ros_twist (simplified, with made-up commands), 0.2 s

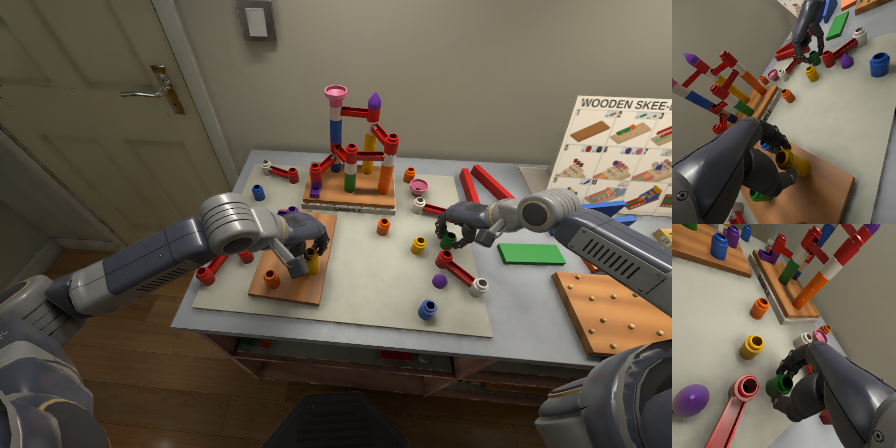R 483 -306 858, 0 -1 -100, 87 50 0, 24, tips 15 29 123, 24 67 125, 6 67 125, -10 41 57, -22 41 51. L 421 36 909, 1 -2 -100, -71 71 -2, 25, tips 16 -29 124, 23 -69 125, 6 -68 125, -10 -43 56, -22 -42 51. Base. Camera 107 -5 1408, 62 -3 -78, -5 -100 0

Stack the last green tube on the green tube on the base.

right_twist: {linear: {x: 0.000, y: 0.007, z: 0.087}, angular: {x: 0.00, y: 0.00, z: 0.00}}
right_gripper: {position: 0.008}
right_thumb: {thumb_x: 0.008, thumb_y: 0.068, thumb_z: -0.029}
right_index: {index_x: -0.005, index_y: -0.030, index_z: -0.010}
right_middle: {middle_x: 0.000, middle_y: -0.029, middle_z: -0.014}
right_ring: {ring_x: 0.000, ring_y: 0.005, ring_z: -0.002}
right_little: {little_x: 0.000, little_y: 0.000, little_z: 0.000}
left_twist: {linear: {x: 0.002, y: -0.001, z: 0.013}, angular: {x: 0.00, y: 0.00, z: 0.00}}
left_gripper: {position: 0.028}
left_thumb: {thumb_x: 0.000, thumb_y: 0.021, thumb_z: 0.001}
left_index: {index_x: 0.000, index_y: -0.022, index_z: 0.000}
left_middle: {middle_x: 0.000, middle_y: -0.022, middle_z: 0.001}
left_ring: {ring_x: 0.000, ring_y: 0.000, ring_z: 0.000}
left_little: {little_x: 0.000, little_y: 0.000, little_z: 0.000}
cmd_vel: {linear: {x: 0.000, y: 0.000}, angular: {z: 0.00}}
